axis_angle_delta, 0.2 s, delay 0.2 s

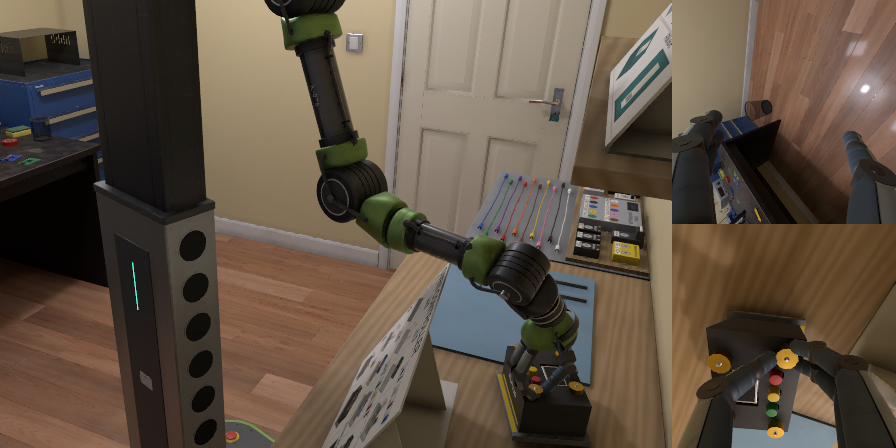R 125 -739 948, 0 0 -100, -76 65 0, 14, tips 0 -16 144, 12 15 145, -12 17 146. L 216 646 919, 54 41 -74, -62 -40 -67, 126, tips 0 75 145, 12 -74 147, -12 -74 147. Base. Camera -751 -1027 1620, 69 59 -41, 66 -75 3

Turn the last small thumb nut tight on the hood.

right position: 0.1 0.2 0.6; rotation: 0.00 0.01 1.00 28.2; gripper: 2.1; thumb: 0.0 -0.4 0.0; index: 0.0 0.4 0.0; middle: 0.0 0.4 0.0
left position: 0.0 0.1 -0.1; rotation: -0.83 0.56 -0.01 0.1
base: 0.0 0.0 0.0
